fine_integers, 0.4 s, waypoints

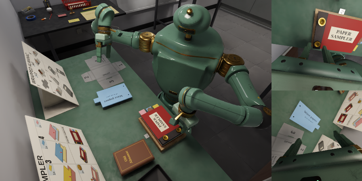R 395 -352 266, 41 12 -91, 87 25 42, 110. L 492 129 109, -1 0 -100, -55 -84 0, 38. Base. Camera 926 138 773, -59 -33 -74, -49 87 0
39541,-35202,26556,17106,22610,5019,11000,49204,12897,10925,30081,-8959,-118,3793,0,0,0

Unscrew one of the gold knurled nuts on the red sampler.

39538,-35190,26559,17104,22610,5018,11000,48848,12641,9583,26200,-17249,-18,3792,-5,0,0
